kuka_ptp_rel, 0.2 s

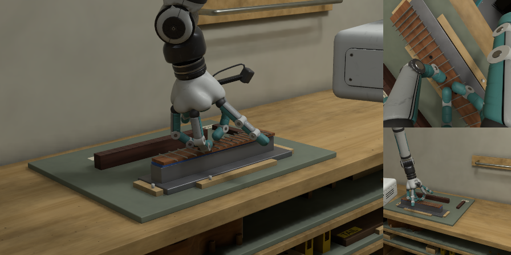R joints 1 45 110 -31 33 -49, 527 -82 68, -8 -28 -96, 25 92 -29, 18, tips 0 -18 133, 111 -36 131, 10 13 132, -10 13 132, -113 -37 129. Torso joints 870. Base. Camera -120 904 415, 55 -79 -26, -82 -57 -2

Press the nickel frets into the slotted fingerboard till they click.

PTP_REL {A1 0.46, A2 -1.32, A3 0.67, A4 0.32, A5 0.42, A6 -0.88}
GRIP(22.5)
SET_ring({ring_x -0.2, ring_y 0.9, ring_z 0.4})
